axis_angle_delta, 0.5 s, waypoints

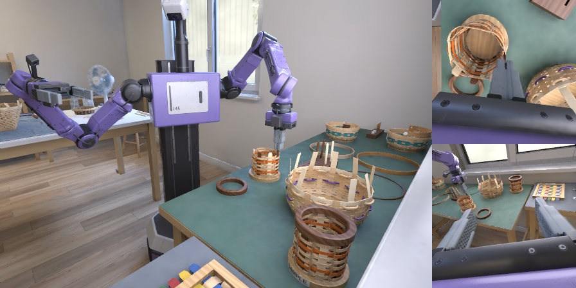R 414 -424 319, 67 73 -13, 74 -67 0, 94. L 566 205 132, 0 0 -100, 87 50 1, 2. Base. Camera 1213 -299 400, -88 36 -31, 38 93 0

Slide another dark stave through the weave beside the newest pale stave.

right position: 0.0 0.0 0.0
left position: 0.0 0.0 -2.1; rotation: -0.15 -0.98 -0.11 0.2; gripper: 0.0
base: 0.0 0.0 0.0
